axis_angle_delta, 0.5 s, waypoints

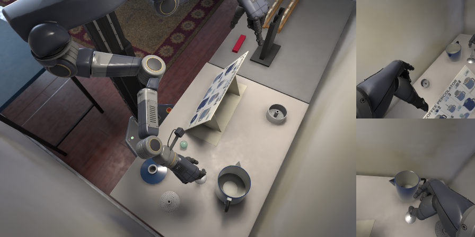R 582 -57 190, 1 48 -88, 100 -2 0, 14, tips 15 25 124, 16 66 125, 6 44 74, -10 40 66, -21 39 59. L 419 299 498, 2 -2 -100, -100 -2 -2, 72, tips 15 12 123, 15 -106 124, 6 -43 74, -10 -40 66, -21 -39 60. Base. Camera 761 -195 1028, -42 22 -88, 63 77 -11

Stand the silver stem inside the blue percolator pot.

right position: -0.1 0.0 -4.2; rotation: 0.80 0.24 -0.55 1.8; gripper: 1.5; thumb: 0.0 0.1 0.0; index: 0.0 0.2 0.0; middle: 0.0 0.0 0.0; ring: 0.0 0.0 0.1; little: 0.0 0.0 0.0
left position: 0.0 0.0 0.0; rotation: 0.89 -0.40 -0.20 0.1; gripper: 7.2; thumb: 0.0 0.0 0.0; index: 0.0 0.0 0.0; middle: 0.0 0.0 0.0; ring: 0.0 0.0 0.0; little: 0.0 0.0 0.0
base: 0.0 0.0 0.0
